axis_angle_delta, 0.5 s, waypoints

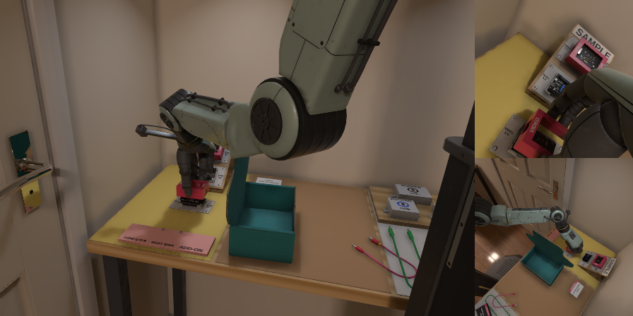R 320 -513 64, 0 1 -100, -24 -97 -1, 46, tips 20 23 148, 31 89 150, 8 89 150, -13 50 68. Base. Camera 241 318 472, -4 -93 -37, -100 3 4

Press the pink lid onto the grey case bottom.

position: 0.1 -0.3 -0.4; rotation: -0.99 -0.09 -0.10 0.6; gripper: 3.2; thumb: 0.3 3.4 -0.9; index: -0.2 -1.7 -0.4; middle: -0.1 -1.7 -0.5; ring: -0.1 0.2 -0.1
base: 0.0 0.0 0.0
